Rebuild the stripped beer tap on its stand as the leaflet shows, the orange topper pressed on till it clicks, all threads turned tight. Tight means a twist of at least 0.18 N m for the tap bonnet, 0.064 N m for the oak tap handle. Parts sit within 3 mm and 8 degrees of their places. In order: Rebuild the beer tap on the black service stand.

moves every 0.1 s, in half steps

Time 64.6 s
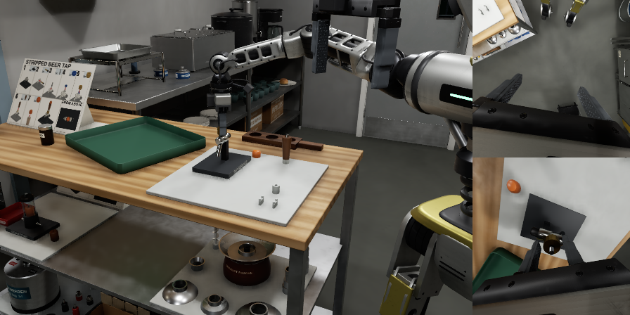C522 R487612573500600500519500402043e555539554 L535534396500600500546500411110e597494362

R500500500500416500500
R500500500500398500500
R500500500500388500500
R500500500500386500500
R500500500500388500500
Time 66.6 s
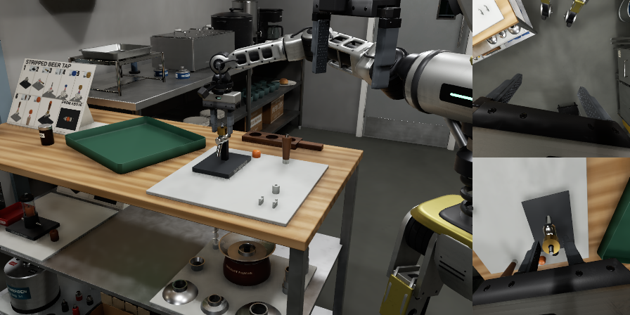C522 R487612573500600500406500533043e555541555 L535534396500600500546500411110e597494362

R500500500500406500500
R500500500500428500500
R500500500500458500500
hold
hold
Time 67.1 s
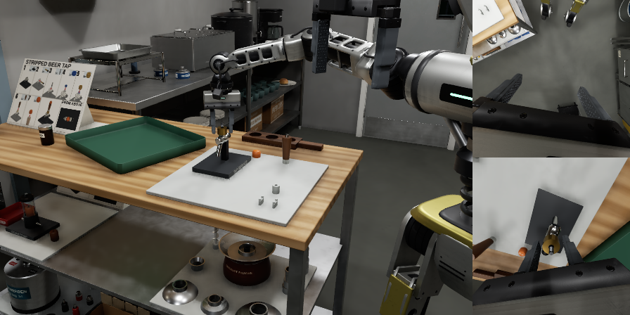C522 R487612573500600500401500489043e555542555 L535534396500600500546500411110e597494362

hold
R500500500500500500460
R500500500500500500460
R500500500500500500460
hold
R500500500500516500500
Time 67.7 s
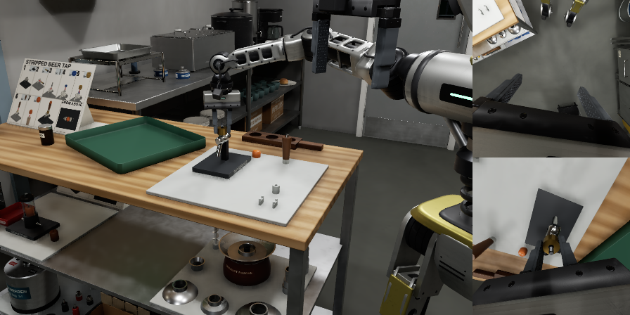C522 R487612573500600500401500489030e555542555 L535534396500600500546500411110e597494362

R500500500500544500500
R500500500500572500500
R500500500500594500500
R500500500500606500500
R499500502500610500500
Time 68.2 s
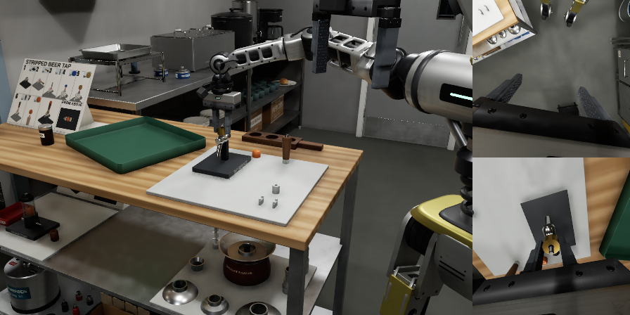C522 R487612573500600500417500556030e555541555 L535534396500600500546500411110e597494362

R499500502500610500500
R499500502500612500500e502506501
R499500502500612500500
R499500502500612500500
R499500502500610500500
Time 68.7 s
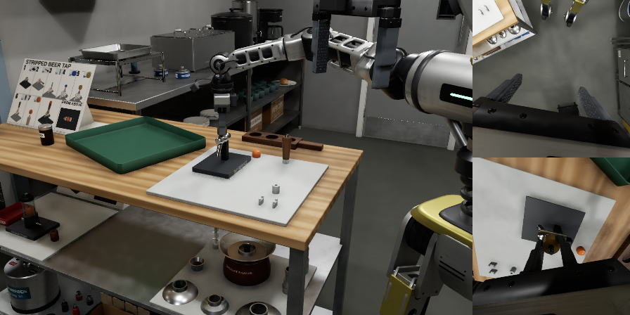C522 R487612573500600500508500600030e555541555 L535534396500600500546500411110e597494362

R499500502500610500500
R499500502500612500500
R499500502500612500500
R500500503500612500500
R500500503500612500500
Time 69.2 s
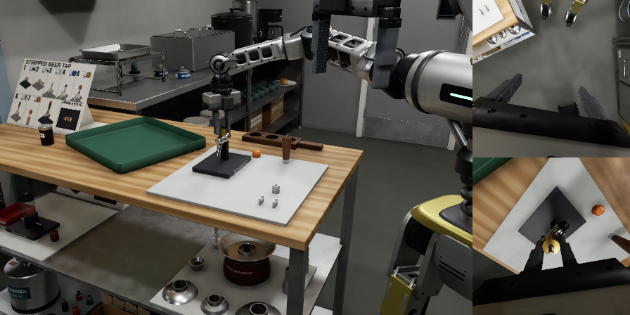C522 R487612572500600500591500543030e555540554 L535534396500600500546500411110e597494362

R500500503500610500500
R500500503500610500500
R500500503500612500500
R500500503500612500500
R500500500500612500500e499504502
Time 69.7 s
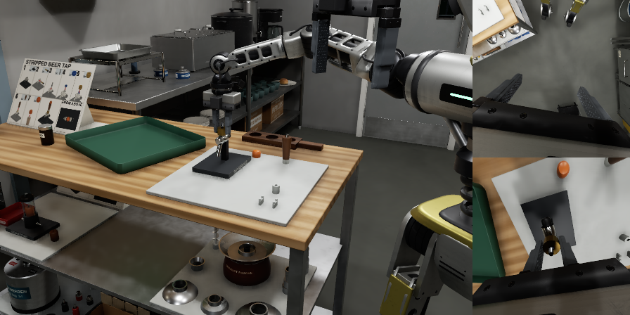C522 R488612573500600500582500443030e555539554 L535534396500600500546500411110e597494362

R499500502500612500500
R499500502500604500500
R499500502500586500500
R499500502500558500500
R500500503500526500500
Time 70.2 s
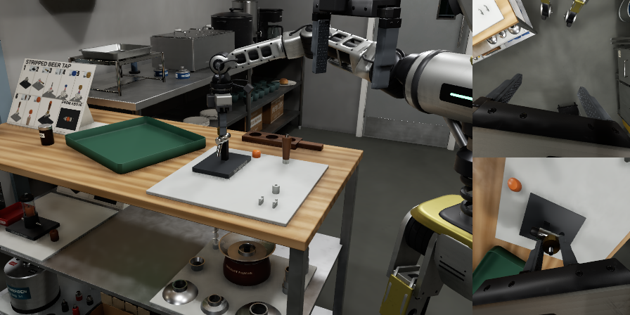C522 R487612573500600500517500401031e554539554 L535534396500600500546500411110e597494362

hold
R499500502500502500500
hold
hold
R500500503500514500500
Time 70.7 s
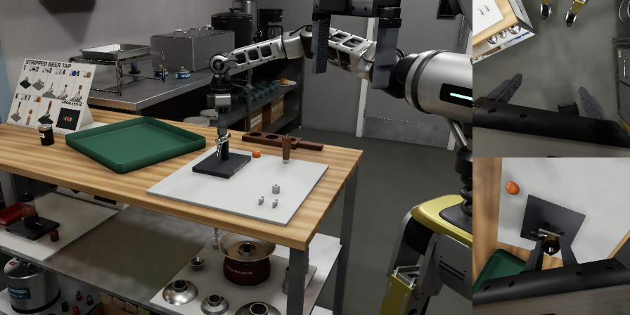C522 R487612573501600500510500401030e554539554 L535534396500600500546500411110e597494362

R500500503500526500500
R499500502502518501500
hold
R499500502500502500500
hold
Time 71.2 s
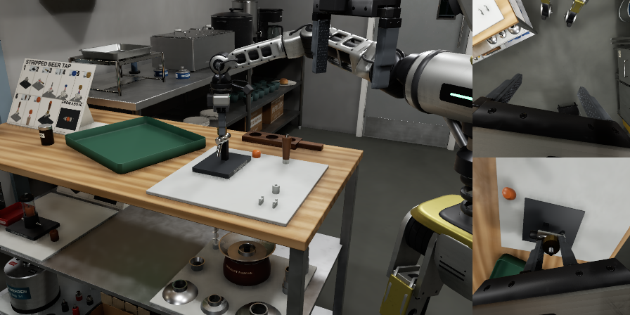C522 R487612573500600500497500400030e554539554 L535534396500600500546500411110e597494362

hold
R500500503500498500524
hold
hold
hold
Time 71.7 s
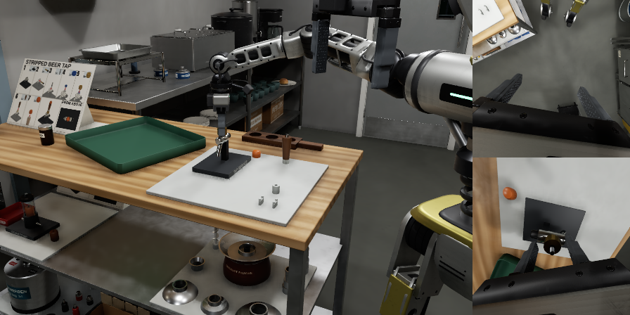C522 R487612573500600500498500400054e554539554 L535534396500600500546500411110e597494362

R501498498500498500500
R506482499500486500500
R514464502499470502500
R537460505499442502500
R562470507502414501500
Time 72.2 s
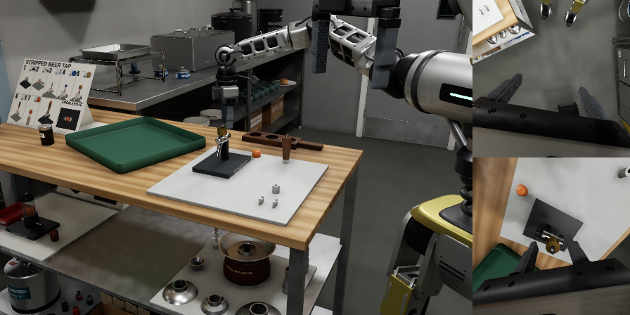C522 R493605574500600500531500405054e559533555 L535534396500600500546500411110e597494362

R570484506500402500500e563456508
R567494507500398500500e560474509
R562500507500396500500e553484508
R557502506501396498500e549490507
R553502505501398498500
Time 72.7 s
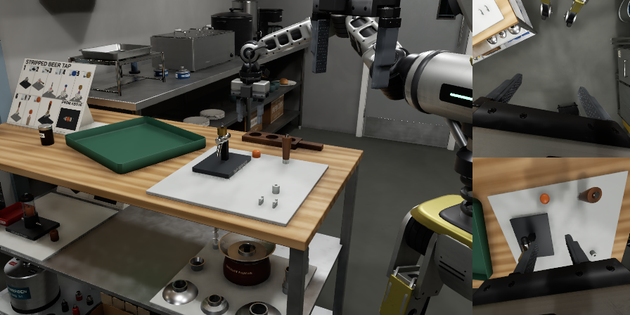C522 R511604576500600500596500472054e575525557 L535534396500600500546500411110e597494362

R553504505500398500500
R555504506498396499500
R555504506501396498500
R557504506500398500500e556504502
R565506507500398500500e561510502
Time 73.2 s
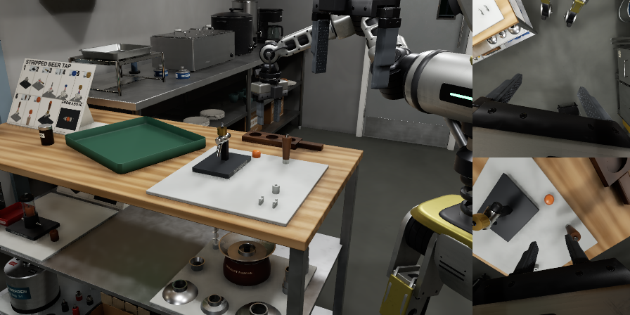C522 R524605577500600500583500556054e589524558 L535534396500600500546500411110e597494362

R570510509500400500500e564506496
R570514509501406498500e560508493
R553522505501430498500
R529526503498456499500
R512518502498478499500
